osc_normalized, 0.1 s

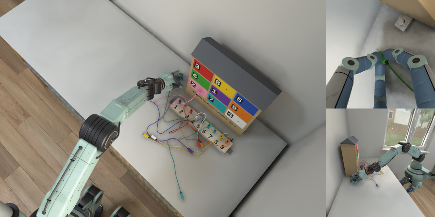R 810 15 20, 83 -18 -54, -52 12 -84, 7, tips 0 -6 147, 13 7 147, -13 6 147. Base. Camera 191 -310 1284, 32 21 -92, 58 -81 1

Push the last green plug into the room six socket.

[-0.063, 0.016, 0.054, 0.000, 0.000, 0.000, 1.00, 0.000, 0.040, -0.022, -0.049, -0.025, -0.031, 0.049, -0.030, -0.035, 0.000, 0.000, 0.000]
